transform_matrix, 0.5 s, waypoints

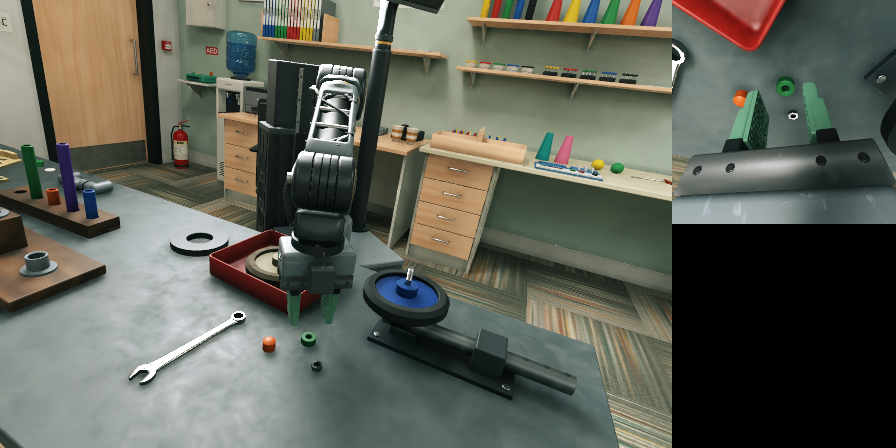R 508 -233 52, 0 0 -100, 19 98 0, 38. Base. Camera 905 -419 366, -82 43 -38, 42 90 11
matrix: -0.982 0.190 -0.001 0.508 0.191 0.982 -0.005 -0.233 0.000 -0.005 -1.000 0.052; gripper: 0.038
base: 0.000 0.000 0.000

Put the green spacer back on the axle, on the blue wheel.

matrix: -0.982 0.190 -0.001 0.514 0.190 0.982 -0.006 -0.233 -0.001 -0.006 -1.000 0.013
